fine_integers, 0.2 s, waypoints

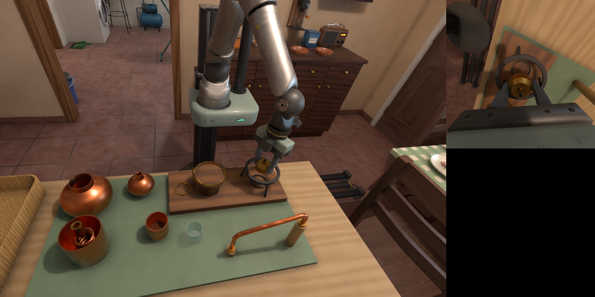R 505 81 925, 6 -12 -99, 87 50 0, 48. Camera 960 -204 1429, -72 22 -66, 20 97 11
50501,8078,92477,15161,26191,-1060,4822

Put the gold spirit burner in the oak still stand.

50524,8209,90073,15043,26267,-1113,3800
